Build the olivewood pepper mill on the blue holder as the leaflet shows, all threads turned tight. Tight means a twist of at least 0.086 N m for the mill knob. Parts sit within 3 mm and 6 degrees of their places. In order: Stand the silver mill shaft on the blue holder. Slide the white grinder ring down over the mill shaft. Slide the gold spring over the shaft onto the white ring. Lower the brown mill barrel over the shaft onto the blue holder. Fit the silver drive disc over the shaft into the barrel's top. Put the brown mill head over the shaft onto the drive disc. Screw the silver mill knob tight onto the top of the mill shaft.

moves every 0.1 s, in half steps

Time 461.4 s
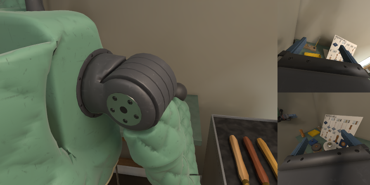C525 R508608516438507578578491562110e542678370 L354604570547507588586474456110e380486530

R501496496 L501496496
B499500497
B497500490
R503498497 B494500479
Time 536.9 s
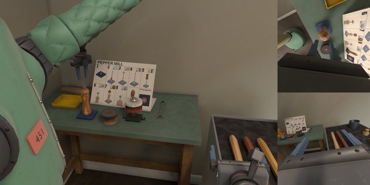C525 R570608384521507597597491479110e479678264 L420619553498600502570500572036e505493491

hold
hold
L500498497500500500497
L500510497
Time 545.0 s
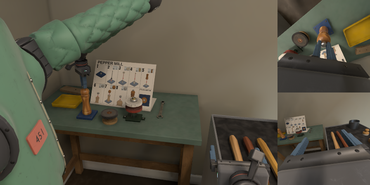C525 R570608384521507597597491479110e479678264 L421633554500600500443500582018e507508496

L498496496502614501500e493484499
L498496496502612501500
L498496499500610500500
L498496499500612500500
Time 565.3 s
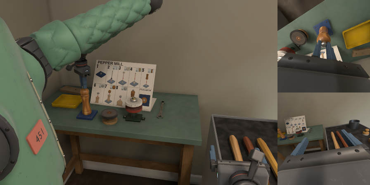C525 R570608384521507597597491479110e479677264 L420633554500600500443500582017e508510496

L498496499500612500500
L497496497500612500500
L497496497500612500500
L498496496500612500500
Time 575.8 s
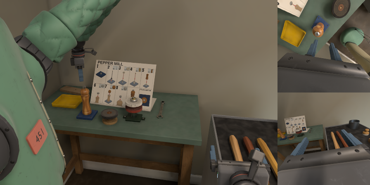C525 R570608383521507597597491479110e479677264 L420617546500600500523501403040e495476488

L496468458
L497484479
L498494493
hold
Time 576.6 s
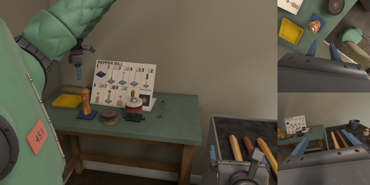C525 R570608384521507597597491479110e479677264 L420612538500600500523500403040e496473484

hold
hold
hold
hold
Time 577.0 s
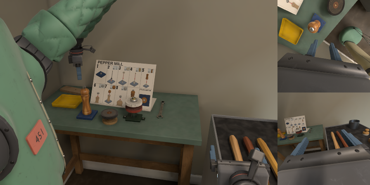C525 R570608384521507597597491479110e479677264 L420612539500600500523500403040e496473484

hold
hold
hold
hold
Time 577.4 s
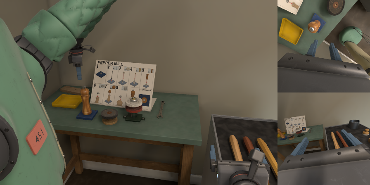C525 R570608383521507597597491479110e479677264 L420612538500600500523500403040e496473484

done
